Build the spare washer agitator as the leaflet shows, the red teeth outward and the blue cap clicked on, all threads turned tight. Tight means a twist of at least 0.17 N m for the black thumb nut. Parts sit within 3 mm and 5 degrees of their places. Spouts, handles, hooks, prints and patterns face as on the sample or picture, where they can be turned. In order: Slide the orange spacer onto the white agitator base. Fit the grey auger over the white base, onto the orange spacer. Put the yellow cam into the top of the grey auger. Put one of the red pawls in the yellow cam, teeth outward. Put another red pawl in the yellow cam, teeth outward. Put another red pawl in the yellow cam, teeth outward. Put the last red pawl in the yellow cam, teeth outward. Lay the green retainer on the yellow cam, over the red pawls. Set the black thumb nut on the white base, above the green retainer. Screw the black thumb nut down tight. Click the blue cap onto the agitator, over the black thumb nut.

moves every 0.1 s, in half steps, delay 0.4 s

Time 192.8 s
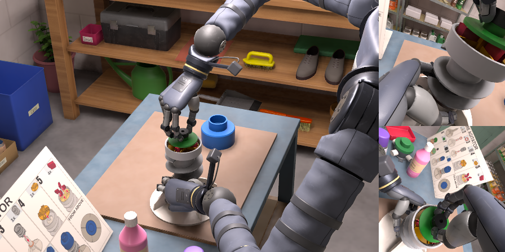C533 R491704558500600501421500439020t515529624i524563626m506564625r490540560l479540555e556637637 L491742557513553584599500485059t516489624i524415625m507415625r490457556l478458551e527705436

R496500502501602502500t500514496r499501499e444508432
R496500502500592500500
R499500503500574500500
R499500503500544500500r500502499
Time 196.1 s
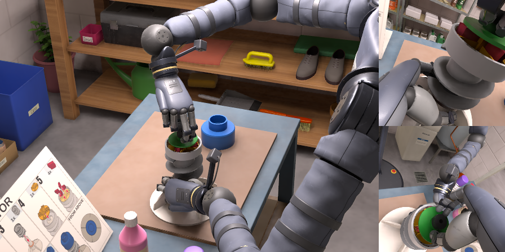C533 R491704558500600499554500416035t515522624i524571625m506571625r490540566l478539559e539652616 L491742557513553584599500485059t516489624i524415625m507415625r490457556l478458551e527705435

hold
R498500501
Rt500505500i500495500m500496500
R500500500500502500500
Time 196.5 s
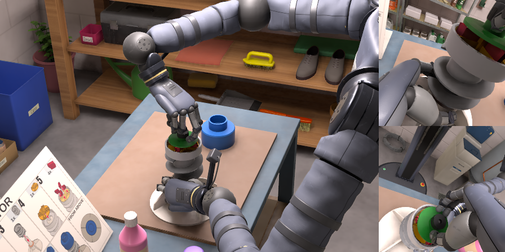C533 R491704558500600500580500440035t515522624i524571625m506571625r490540566l478539559e536652609 L491742557513553584599500485059t516489624i524415625m507415625r490457556l478458551e527705435

R500500500500504500500t500505500i500495500m500496500
R500500500500506500500t500505500i500495500m500496500
R500500500500506500500t500505500i500495500m500496500
R500500500500504500500t500499500i500494500m500496500
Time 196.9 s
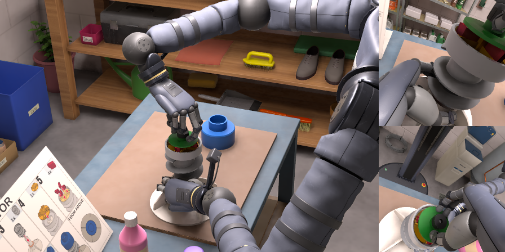C533 R491704558500600500580500440033t515523624i524571625m506571625r490540566l478539559e536651609 L491742557513553584599500485059t516489624i524415625m507415625r490457556l478458551e527705435

R500500500500512500500i500500499m500498500
R500500500500534500500t501509498i499496499m500498499
R498502501500558500500t502519495i498493498m500495498r500500497l501500498e527498551
R498502501500578500500t503525492i498489497m500492496
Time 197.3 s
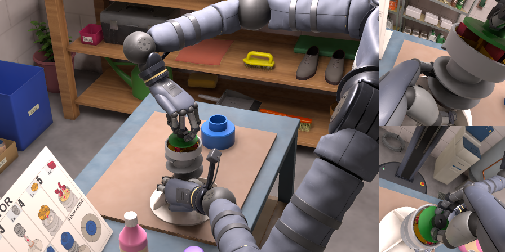C533 R491704558500600500578500437023t515527625i524564626m506565625r490540566l478539559e536651610 L491742557513553584599500485059t516489624i524415625m507415625r490457556l478458551e527705435

R500500500500592500500i498489496m500491496r500500497l501501497
R500500500498598501500i498488496r500500497l501500497
R500500500498592501500e552482565
R499498498498578501500r500500497l500500498
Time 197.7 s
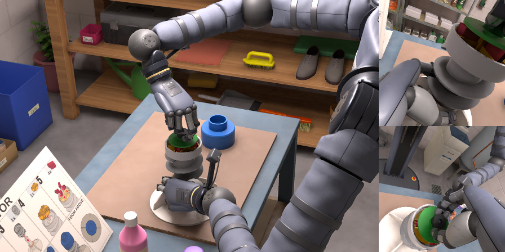C533 R491704558500600501561501421021t515528625i524564626m506564625r490540565l479539559e539652616 L491742557513553584599500485059t516489624i524415625m507415625r490457556l478458551e527705435

R497498499498556501500
R497498499498528501500r500500497l500500498
hold
R497498499500502500500r500501498l500501498
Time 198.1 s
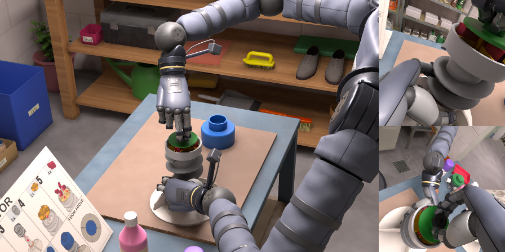C533 R491704558500600501498501400019t514529624i524563625m506564625r490540561l479539555e550650631 L491742557513553584599500485059t516489624i524415625m507415625r490457556l478458551e527705435

hold
hold
R497500499500520500500t504522493r499501499l500501499
R497500499500542500500
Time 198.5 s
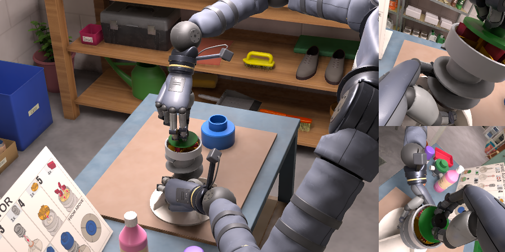C533 R491704558500600500472500404019t514529624i524563625m506564625r490540558l479539553e553647635 L491742557513553584599500485059t516489624i524415625m507415625r490457556l478458551e527705435

R499498498501552502500e514462513
R497498499500548500500r500501499l500501499
R497498499500530500500e503472501
R497498499500512500500
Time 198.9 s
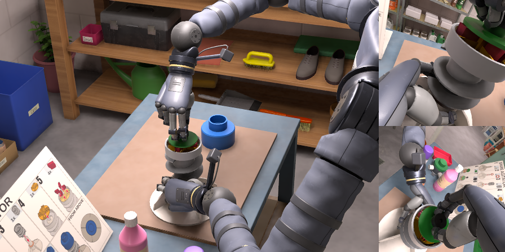C533 R491704558500600500467500406019t515529624i524563625m506563625r490541557l478541552e554647635 L491742557513553584599500485059t516489624i524415625m507415625r490457556l478458551e527705435

hold
hold
R497498499500522500500
R497500499500542500500
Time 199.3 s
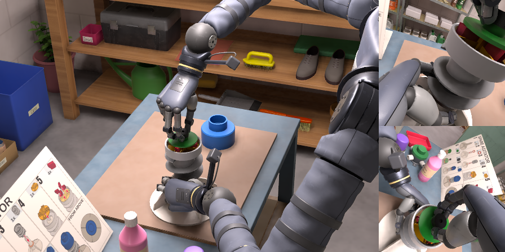C533 R491704558500600500438500421019t515529624i524563625m506563625r490542556l478542551e556640637 L491742557513553584599500485059t516489624i524415625m507415625r490457556l478458551e527705435

R498500501500550500500
R498498501500548500500
R497498499501532502500
hold
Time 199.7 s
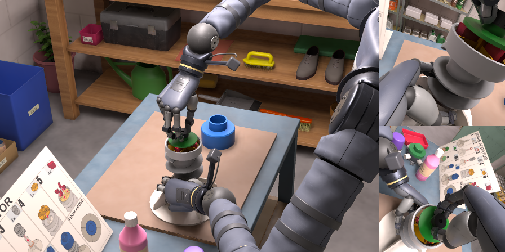C533 R491704558500600500430500428019t515529624i524563625m506563625r490542556l478542551e556638637 L491742557513553584599500485059t516489624i524415625m507415625r490457556l478458551e527705435

hold
Rt505523493r500501500
R498500501500504500500
R498500501500522500500
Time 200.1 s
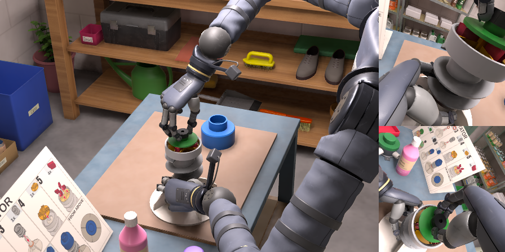C533 R491704558500600500413500450019t514529624i524563625m506563625r490542556l478542551e555637636 L491742557513553584599500485059t516489624i524415625m507415625r490457556l478458551e527705435

R498498501500542500500e486502487
R497498499500550500500
R497498499500548500500
R498498501500532500500
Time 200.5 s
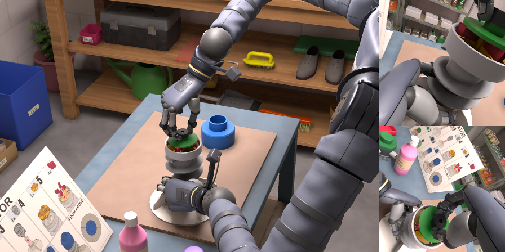C533 R491704558500600500412500453019t514529624i524563625m506563625r490543556l478542551e555637636 L491742557513553584599500485059t516489624i524415625m507415625r490457556l478458551e527705435

hold
Rt507523492
hold
R496498502500504500500
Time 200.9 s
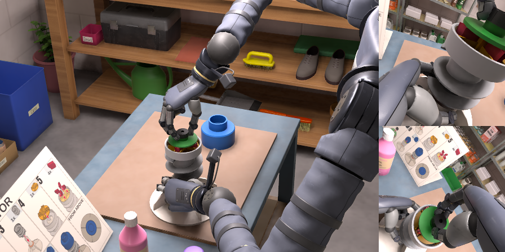C533 R491704558500600500401500484019t514529625i524563625m507563625r490543556l478542551e551638633 L491742557513553584599500485059t516489624i524415625m507415625r490457556l478458551e527705435

R496500502500522500500e489496488
R498500501500540500500
R497498499500550500500
R496498502500550500500 Lt502468494i497518498m500517497
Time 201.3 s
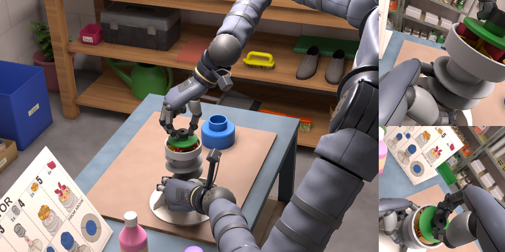C533 R491704558500600500401500487019t514529624i524563625m507563625r490543556l478542551e551639632 L491742557513553584599500485059t516489624i524415625m507415625r490457556l478458551e527705435

R496498502500532500500
hold
R499500503502504499500
hold
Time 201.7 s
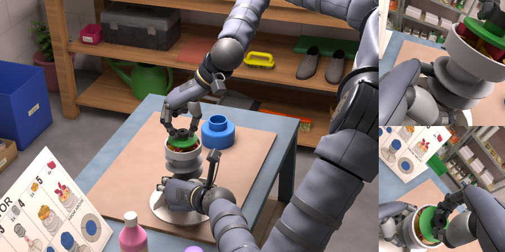C533 R491704558500600500401500510019t514529624i524563625m507563625r490543556l478542551e548639629 L491742557513553584599500485059t516489624i524415625m507415625r490457556l478458551e527705435

hold
R497498504499510498500t508523493m499491497
R497498504499518498500e491494487
R498500501500522500500
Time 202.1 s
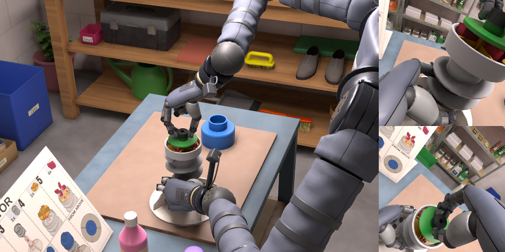C533 R491704558499600500403499524019t514529624i524562625m507564625r490543556l478542551e545640626 L491742557513553584599500485059t516489624i523415625m507415625r490457556l478458551e527705435

R499500503502524499500
R499500503502524499500
R497500504500522500500
R499500503500514500500
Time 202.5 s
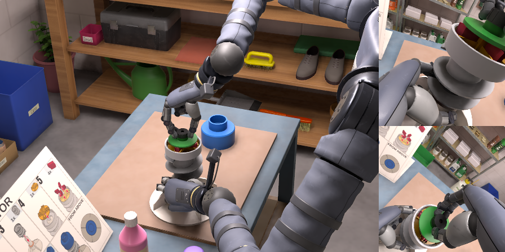C533 R491704558500600500405500530019t514529625i524562625m506563625r490543556l478542551e544639625 L491742557513553584599500485059t516489624i523415625m507415625r490457556l478458551e527705435

Rt509523492
hold
hold
R497500504499510498500
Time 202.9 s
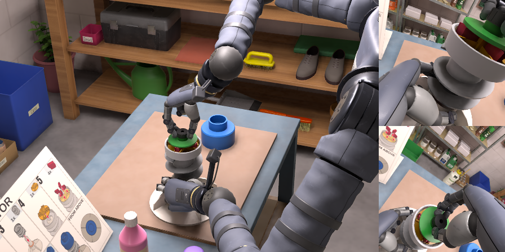C533 R491704558499600500411499546019t514529625i524562625m506563625r490543556l478542551e542640621 L491742557513553584599500485059t516489624i523415625m507415625r490457556l478458551e527705435

R497500504499520498500
R499500503502524499500
R499500503502524499500
R499500503500524500500e489496479
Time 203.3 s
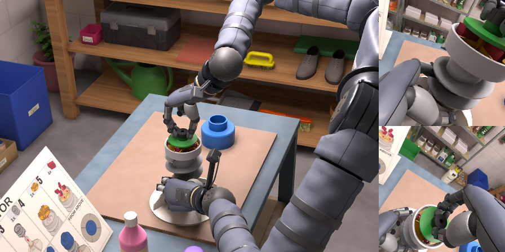C533 R491704558499600500413500549019t514529625i524562625m506564625r490543556l478542551e541640620 L491742557513553584599500485059t516489624i523415625m507415625r490457556l478458551e527705435

R500500504499522498500
R500500504501516497500
hold
Rt510523492m499490496
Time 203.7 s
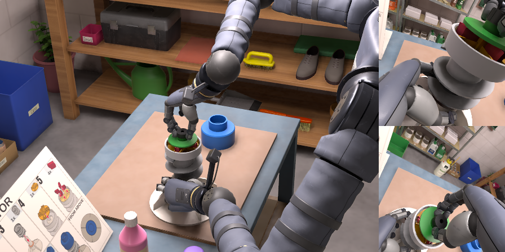C533 R491704558499600500422499562019t514529625i524562625m506564625r490543556l478542551e539641616 L491742557513553584599500485059t516489624i523415625m507415625r490457556l478458551e527705435

R500500504 Lt501468494i499517498
Rt508518495i498493498m500492497
R499500503500500500500t503506499i499498499m501497499
R500500504500494500500t500499500i500501500m501501500
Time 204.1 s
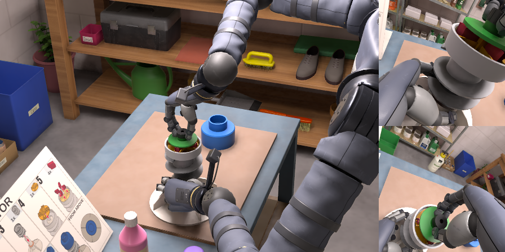C533 R491704558500600500426500567019t514529625i524562625m505564625r490543556l478542551e538641615 L491742557513553584599500485059t516489624i523415625m507415625r490457556l478458551e526705435

R500500504499474498500t500498500i500502500m500502500
R499500503501452497500t501498500i500503500m500504500
R500500500500430500500t500497500i500504500m500505500e534488552
R500502500500414500500t501495499i500507500m500505500r500498503l500498504
R501502502500406500500i500506500r500499503l500499503
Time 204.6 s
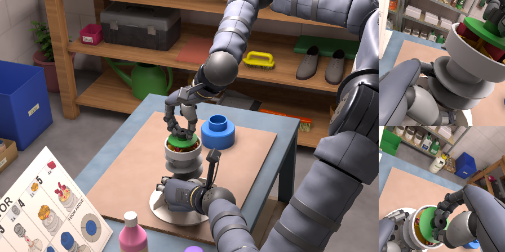C533 R491704558499600500423499564022t513527625i524563625m506565625r490543556l478542551e539641616 L491742557513553584599500485059t516489624i524415625m507415625r490457556l478458551e526705435

R503502501499404498500t501498499m500502500r500498506l501498506e550496557
R502500499499406498500t501500500l501500503
R500498500498408501500l500500503e534478530
R500500500498420501500r500500502l500500502
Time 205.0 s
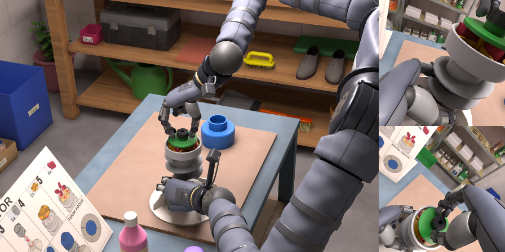C533 R491704558500600501400500506034t514522624i524570625m506571625r490542558l478541553e548639629 L491742557513553584599500485059t516489624i524415625m507415625r490457556l478458551e527705435

R498498501498438501500t500501500r500500502
R497498499497462499500r500500502e504496503
Rr500500502l501500501
hold
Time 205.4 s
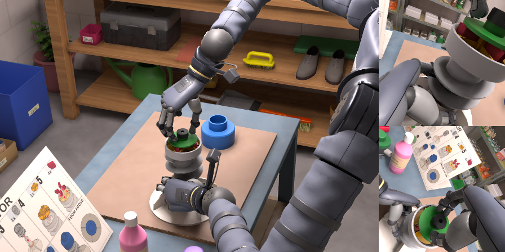C533 R491704558500600501414500450035t515521624i524571625m506571625r490541563l478540557e554636635 L491742557513553584599500485059t516489624i524415625m507415625r490457556l478458551e527705435

hold
R503500501500502500500t500503500i499497500m500497500l500499501
R501500502500504500500t500504500i499495500m500495500
R500500500500506500500t500504500m500495500
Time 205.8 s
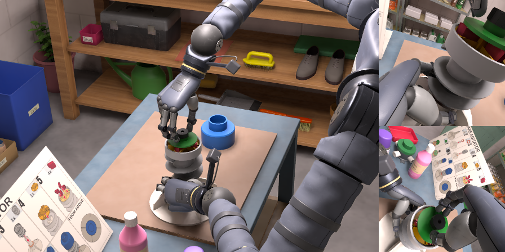C533 R491704558500600500427500431034t515522624i524571625m506571625r490541565l479540559e555635636 L491742557513553584599500485059t516489624i524415625m507415625r490457556l478458551e526705435

Rt500504500i500495500m500495500
R500500500500504500500t500504500i500496500m500495500
R500500500500506500500t500499500i500495500m500495500
R500500500500516500500i501500500m500495500
R500500500500524500500t501506499i500498499m500498499
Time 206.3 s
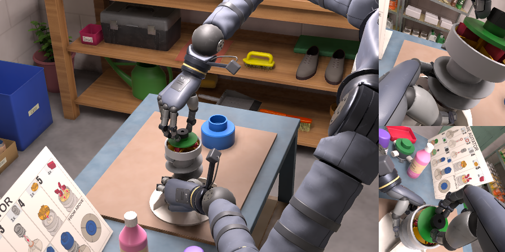C533 R491704558500600500425500434026t515525624i523566625m506567625r490541566l479539560e555635636 L491742557513553584599500485059t516489624i524415625m507415625r490457556l478458551e526705435

R500500500500528500500t502518495i499493497m500493496r500500498l500501498
R500500500500528500500t502523493i498490497m500491495r500500497l501500497
R500500500501528502500l501501497
R500500500501528502500t503520494m499490496r500500497l501501497
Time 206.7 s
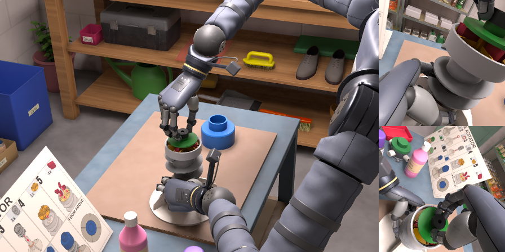C533 R491704558500600500420500440023t515525624i524564625m506562626r490541566l479539560e555634636 L491742557513553584599500485059t516489624i524415625m507415625r490457556l478458551e526705435

R498500501500528500500t505521494i498490497r500500497
R498500501500526500500t506524492i498489496m499488494l500500498e490496489
R499500503500518500500t508527491i498488496m499486494r500500497l500500498
Rt509528490i498488496l500500498
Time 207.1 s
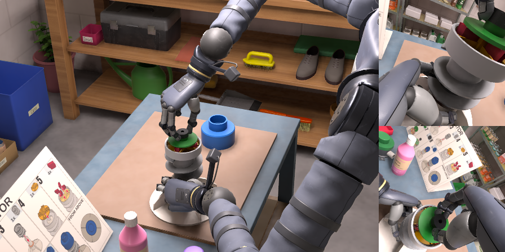C533 R491704558500600500410500455019t513528624i524562625m507562625r490541563l479539557e554635635 L491742557513553584599500485059t516489624i524415625m507415625r490457556l478458551e526705435

Rt510528490r500501497l500501498
Rl500501498
R499500503502502499500
R499500503502510499500t511528489i497488495m500486493r499501499l500501499
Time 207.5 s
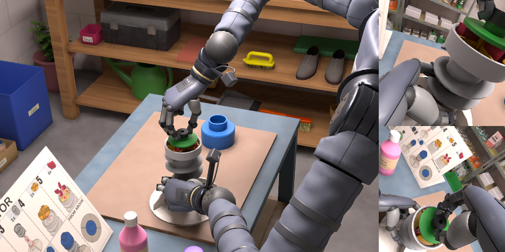C533 R491704558499600500404499471018t510528624i524561625m506562625r490541560l479540554e553635634 L491742557513553584599500485059t516489624i524415625m507415625r490457556l478458551e526705435

R498500501500518500500
R499500503500522500500
R499500503500522500500
R499500498500522500500t511527490i497485495m500489496r500501499
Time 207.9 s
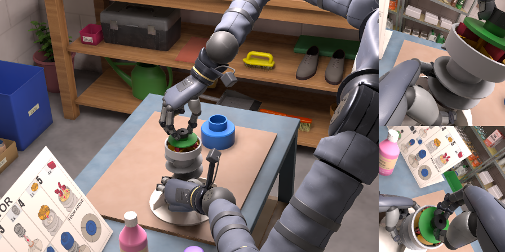C533 R491704558500600500404500472018t510529624i525561625m505562625r490541557l478541552e553635633 L491742557513553584599500485059t516489624i524415625m507415625r490457556l478458551e526705435

R499498498500520500500
R501498497500514500500
Rt513528490m499489495
hold
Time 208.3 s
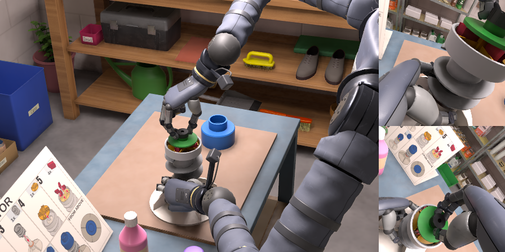C533 R491704559500600500401500486017t511530623i524563625m506560624r490542557l478542551e551635632 L491742557513553584599500485059t516489624i524415625m507415625r490457556l478458551e526705435

hold
R498500496t507514496i498492497m500494497
Rt500499500i500499500m501500500
Rt500499500i500502500m500502500
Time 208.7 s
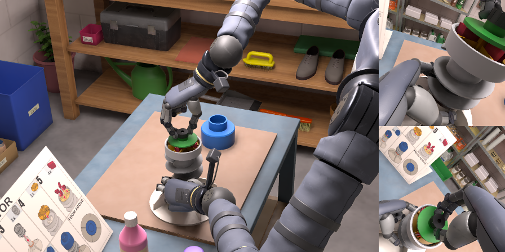C533 R491704559499600500400499496017t511530624i525562625m506560625r490543556l478542551e550636631 L491742557513553584599500485059t516489624i524415625m507415625r490457556l478458551e526705435

R501500497t501498500i500503500m500503500
Rt501497500i500504500m500504500
Rt503494500i500507500m500509500r500499502l500499501
Rt504494500m500509500r500497503l501498505
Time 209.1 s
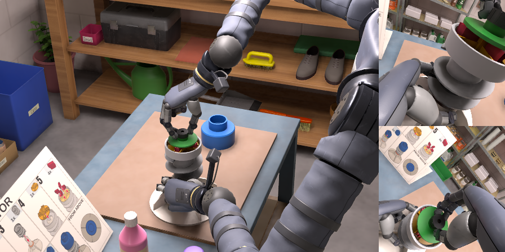C533 R491704559499600500400499496019t510528624i525563625m507561625r490543556l478542551e550636631 L491742557513553584599500485059t516489624i524415625m507415625r490457556l478458551e526705435

Rt504497500i499504500m500506500r500498506l500499503
Rt503500500r500499504l501499505
Rl501499504
Rr500500502
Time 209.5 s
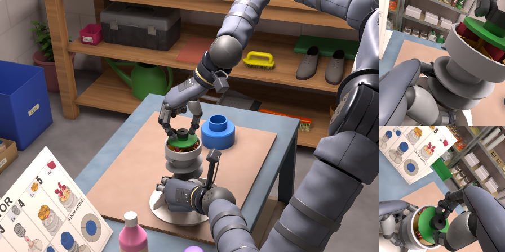C533 R491704558499600500400499496033t512522624i525570625m506569625r490541558l478541553e550636630 L491742557513553584599500485059t516489624i524415625m507415625r490457556l478458551e526705435

Rm500500501r500500502l500499502
Rr500500502
Rr500500502l500500501
Rr500500502
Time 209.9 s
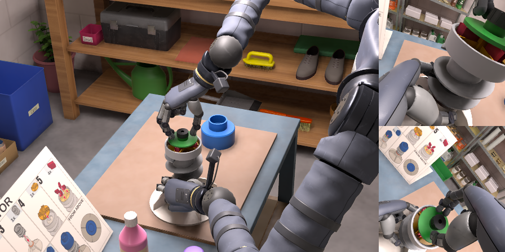C533 R491704558499600500400499496035t515522624i524571625m507571625r490540562l479539558e550636630 L491742557513553584599500485059t516489624i524415625m507415625r490457556l478458551e526705435

Rr500500502 Lt500483498i499509499m499508499
Lt500499500i500501500m500501500
Lt500502500i500499500m500499500
Lt500503500i500497500m500498500
Lt500503500i500496500m500497500
Lt500509500i500493500m500492500r500501502l500501501
Lt499511500i500491500m500488500r500500504l501502505
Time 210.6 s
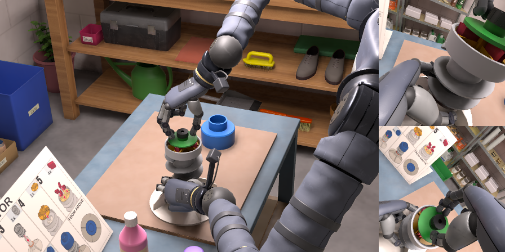C533 R491704558499600500400499496035t515522624i524571625m507572626r490540566l478539559e550636630 L491742557513553584599500485062t516491624i524414625m507414625r490457556l478458551e526705435

Lt499508500i500495500m499493500r500501504l500501503
Lt499503500m499499500r500503504l501502505
Lr500502504l500501504
R500498500 L501498497t500499500r500502504
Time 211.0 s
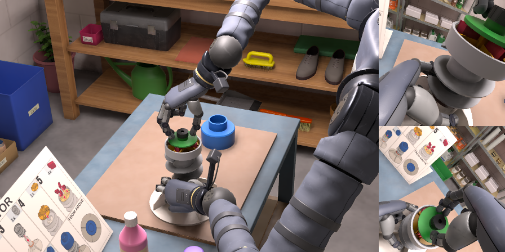C533 R491704558499600500400499496035t515522624i524571625m507572626r490540566l478539559e550636630 L491742557513553584599500485079t516499624i524406625m507406625r490458558l478459553e527706435

R500492500 L498494492r500500502l500500502
R501482502 L498490483r500500502
R502474504500502500500 L496482475l501500501
R507472514499504498500 L495478469r500500502
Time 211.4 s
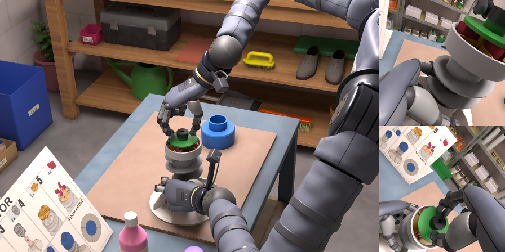C533 R491704558499600500400499496035t515522624i524571625m507572626r490540566l478539559e550636630 L491742557513553584599500485083t515502624i524405625m506404625r490460563l478461558e527705435

R515478533500508500500e525480521 L495474464
R522494554500512500500e538486534 L494472458498500501500
R527512574500514500500 L493468456496502500500
R531526585500516500500 L492460450494504501500
